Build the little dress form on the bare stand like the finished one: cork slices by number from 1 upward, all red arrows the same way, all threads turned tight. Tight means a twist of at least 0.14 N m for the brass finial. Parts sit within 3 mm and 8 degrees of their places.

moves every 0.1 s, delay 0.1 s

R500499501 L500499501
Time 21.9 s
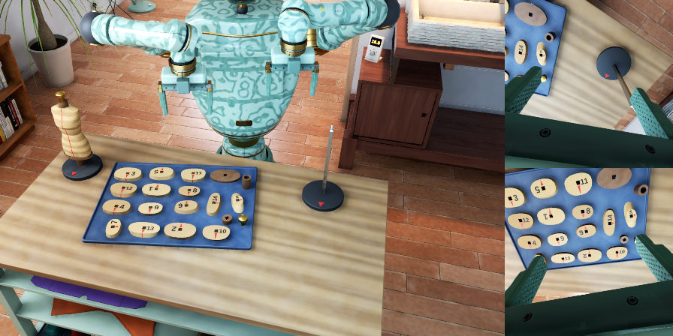C541 R450685516500600500600500504110e388640552 L520677529500600500600500504110e584632563

R500496501 L500496501
R500488502e501488504 L500489502e500492501
R500480502499500500500e502478506 L500481502e498480506
R500478502e503476506 L500478502499500500500e496470510
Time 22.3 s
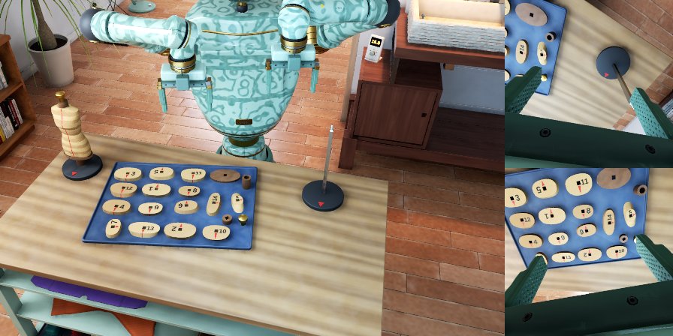C541 R450680516500600499600500504110e389634554 L520672529500600500600500504110e583627564

R500482501e503479504 L500482501e496472510
R500489499501500500500e503485503 L500489499e497481506
R500498498 L500497498501500500500
hold
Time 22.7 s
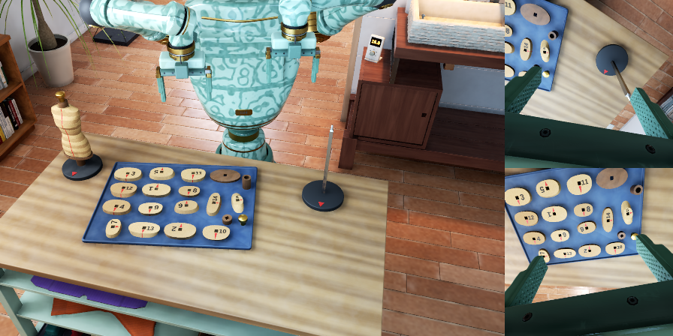C541 R450675516500600500600500504110e390628555 L520667529500600500600500504110e582619567

hold
R500498501
hold
L502503501
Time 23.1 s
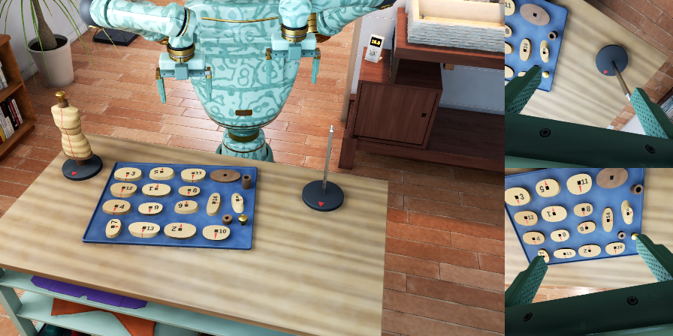C541 R450675516500600500600500504110e390628555 L520667529500600500600500504110e581619567

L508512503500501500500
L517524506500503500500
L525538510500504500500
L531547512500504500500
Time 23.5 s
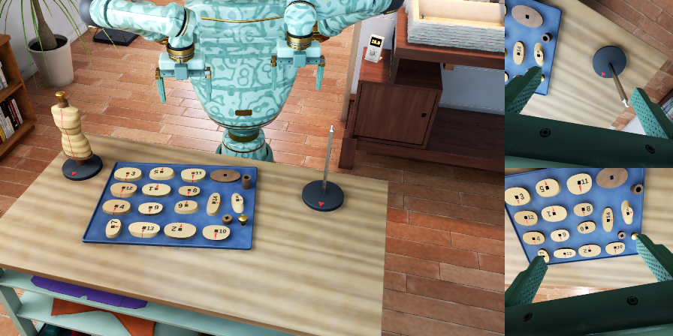C541 R450675516500600500600500504110e390628555 L527678531500600500600500500110e590626568

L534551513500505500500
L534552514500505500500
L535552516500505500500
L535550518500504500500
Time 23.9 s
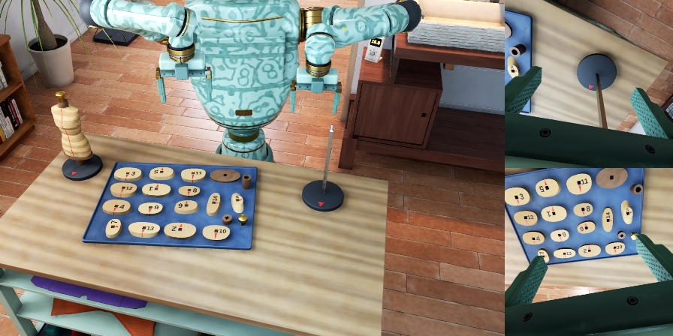C541 R450675516500600500600500504110e390628555 L540698536500600500600500494110e602638571

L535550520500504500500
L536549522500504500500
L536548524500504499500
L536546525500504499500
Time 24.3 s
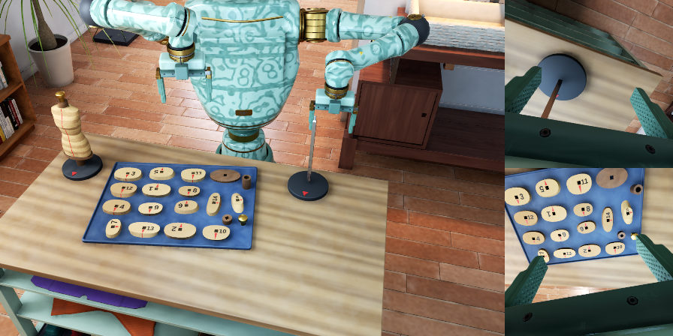C541 R450675516500600500600500504110e390628555 L556721545499600500599501487110e615655583

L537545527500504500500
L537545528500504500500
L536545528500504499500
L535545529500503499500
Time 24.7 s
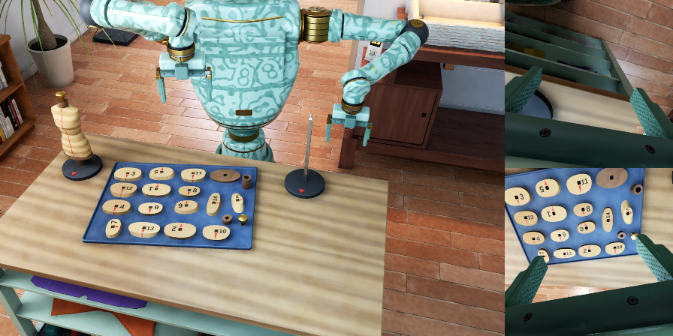C541 R450675516500600500600500504110e390628555 L573742557499600500598501481110e623667603

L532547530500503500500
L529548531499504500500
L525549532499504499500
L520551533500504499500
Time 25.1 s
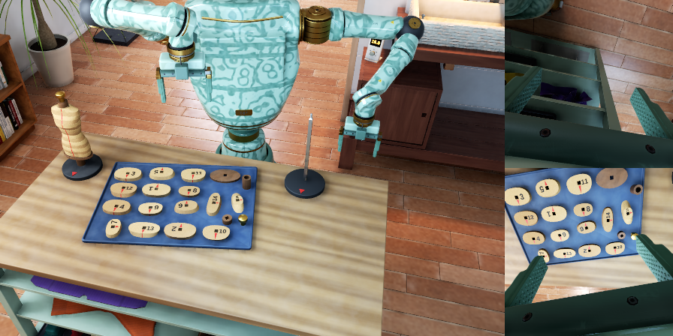C541 R450675516500600500600500504110e390628555 L586764570500600500597500475110e624670618

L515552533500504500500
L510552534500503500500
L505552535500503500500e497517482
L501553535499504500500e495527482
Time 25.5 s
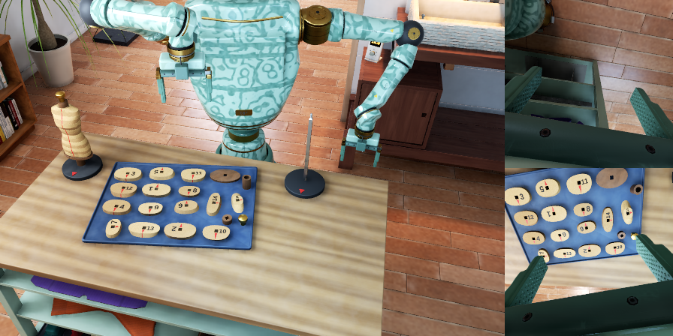C541 R450675516500600500600500504110e390628555 L593787585500600500595500470110e624673616

L496554537499503500500
L493553536500503500500
L490552536500504500500
L486552536500504500500
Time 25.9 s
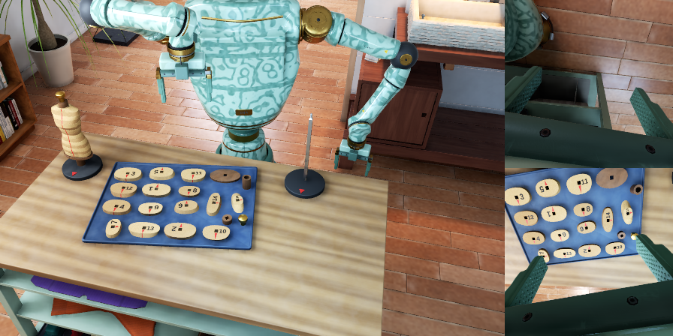C541 R450675516500600500600500504110e390628555 L591812600500600500594500465110e620688608

L483551535500503500500
L482550535500503500500
L481550535500503499500e469548513
L481549535500503499500e465546517
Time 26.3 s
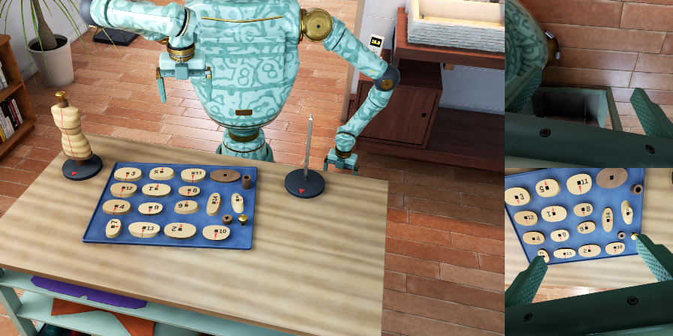C541 R450675516500600500600500504110e390628555 L582838618500600500592500460110e606715611

L482546532500503500500e461542521
L484540528500502500500e461535522
L489529521e467525518
L494517513500501499500
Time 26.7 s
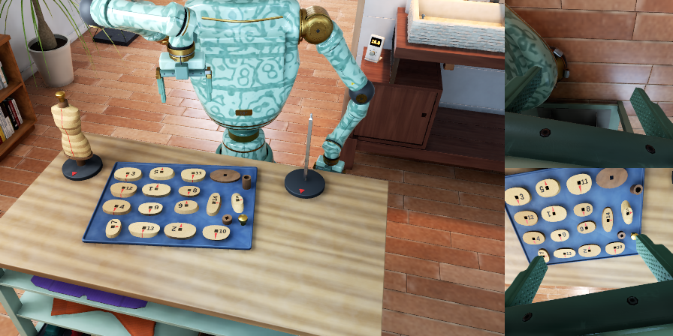C541 R450675516500600500600500504110e390628555 L575855629499600500591501458110e593728618

L498507505
L500502501500501500500
hold
hold
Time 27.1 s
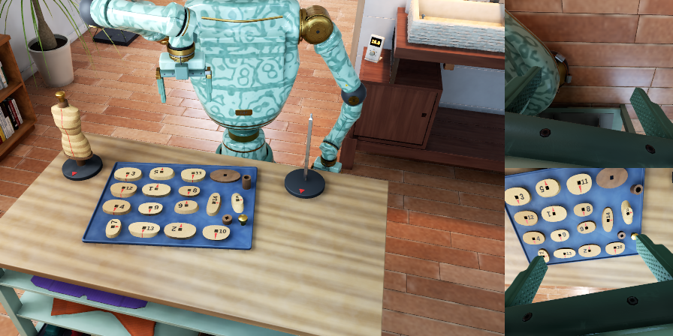C541 R450675516500600500600500504110e390628555 L574858632500600500590500457110e587732621

B499502501
B496509506
B492518513
B489526519
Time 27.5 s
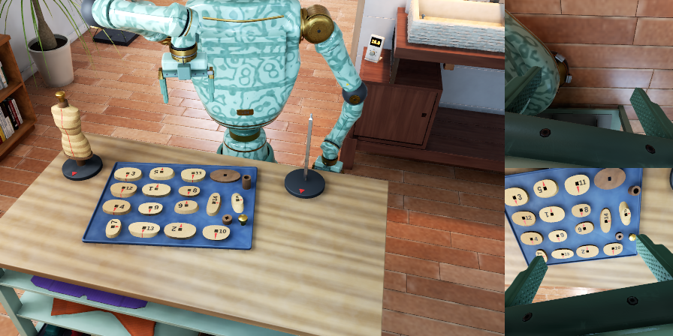C541 R453676516500600500600500505110e392628555 L576858634500600500591500458110e589732623

B488528520
B490524517
B493515511
hold
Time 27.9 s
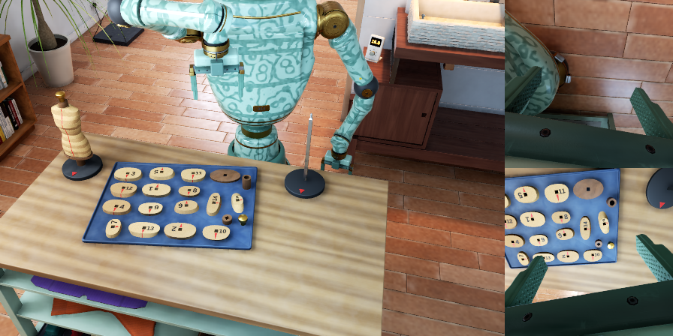C541 R472675521499600500599501511110e407628555 L588858644500600500593500463110e600732634

hold
hold
hold
hold
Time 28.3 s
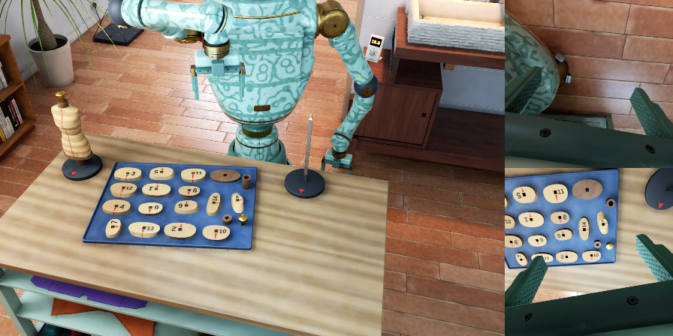C541 R472675521500600500599500511110e409628556 L588858645500600500593500463110e601732636

hold
hold
hold
hold
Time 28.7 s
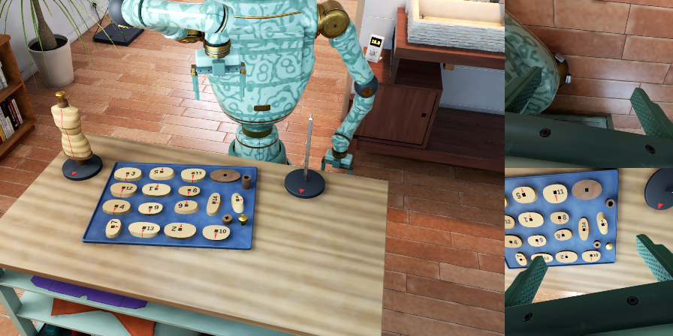C541 R472675521500600500599500511110e409628556 L588858645500600500593500463110e601732636

R503509501503504500495
R505521501506508500483
R508534501510513500500
R512544502513517500487
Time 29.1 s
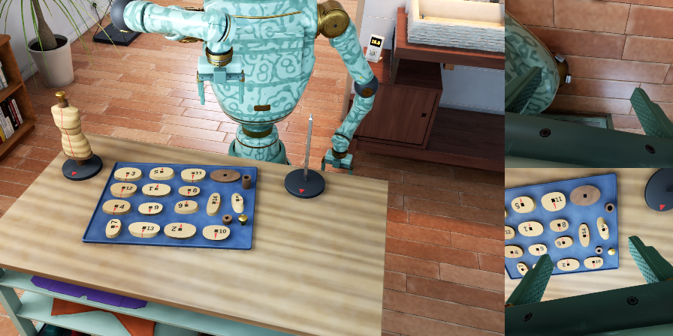C541 R473682521500600507600500502093e410631554 L588858645500600500593500463110e601732636

R514550503515519499500
R515553503516520497487
R515555502516520495500
R515555502516521494487
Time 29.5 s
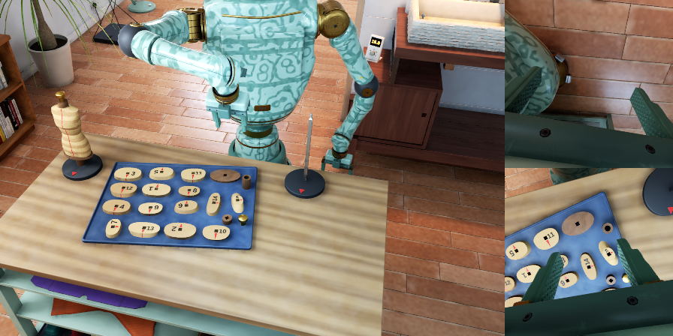C541 R481708522510594532595500469067e415651544 L588858645500600500593500463110e601732636

R515554503515521493500
R515552503514521492489
R514549501512519491500
R513544501510517491496
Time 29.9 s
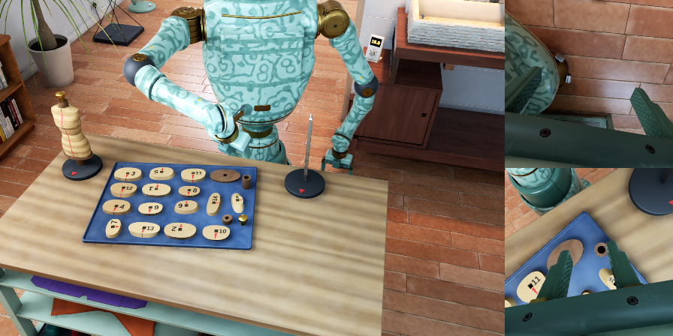C541 R486729523529585545583501444043e415667543 L588858645500600500593500463110e601732636

R510532501507513493500
R506521500504509495500
R503510499
R501502500500501499500
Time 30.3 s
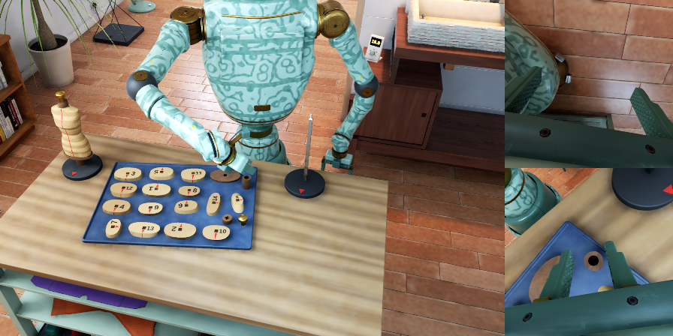C541 R490742524544577546572500431039e414681545 L588858645500600500593500463110e601732636

hold
hold
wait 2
R489500502500497500500
R475501504500494500500
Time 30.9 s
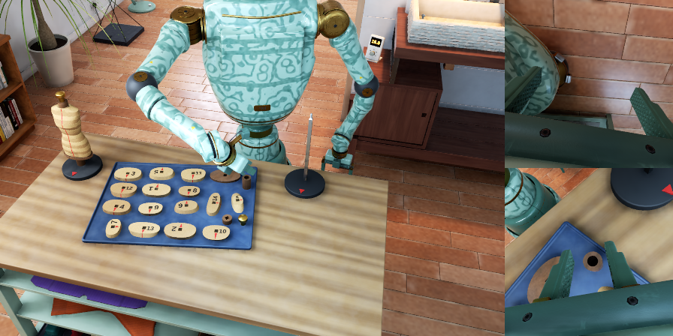C541 R490742524545577546572500431039e414681545 L588858645500600500593500463110e601732636

R461502506500491500500
R452502508500488500500
R450502509500487500500
R452502509500487500500
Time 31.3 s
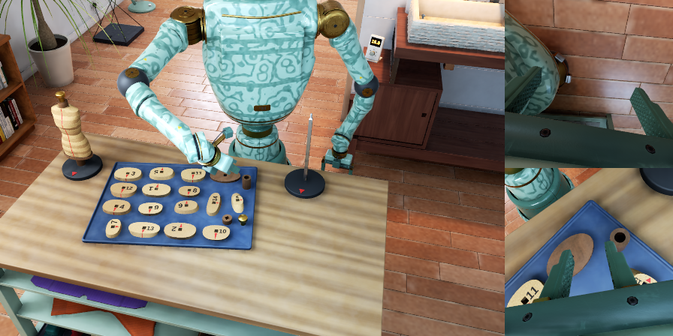C541 R472743527537577552582499443039e403678549 L588858645500600500593500463110e601732636

R462502507500489501500
R474501504500493501500
R487500502501496500500
R495500501
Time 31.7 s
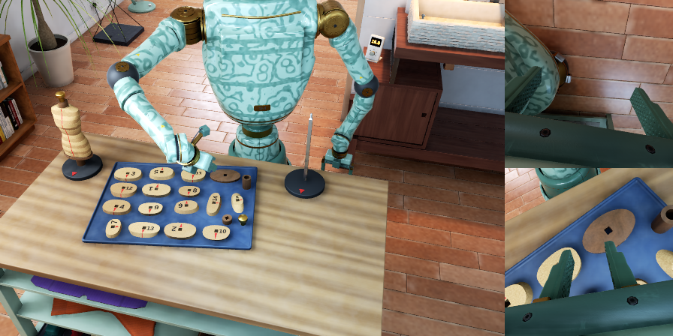C541 R458744529530577556589499454039e399676551 L588858645500600500593500463110e601732636

hold
hold
B500501501
B501506511
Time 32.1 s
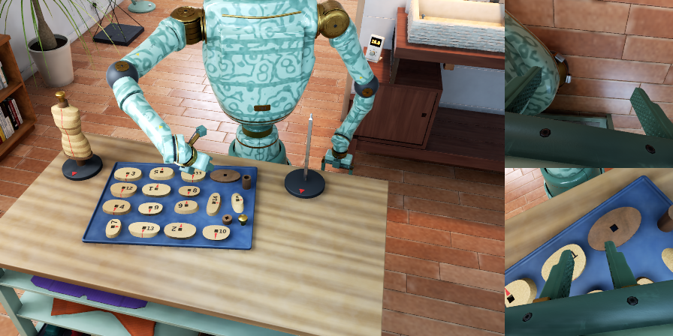C541 R457744529529576558589500455039e399676551 L588858645500600500593500463110e601732636

B502515528
B502523544
B502526550
B502524545
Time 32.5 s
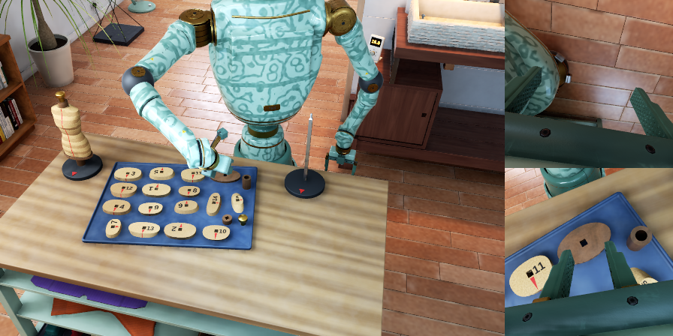C541 R475744526524576560593500464039e412676544 L594858654500600500596500472110e607732644

B502517531
R498500500
hold
hold
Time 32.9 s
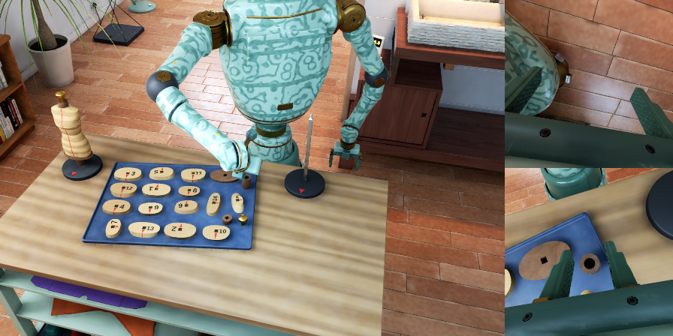C541 R490744524518576562596500471039e430676536 L599858661500600500598500480110e614732655

hold
hold
hold
hold
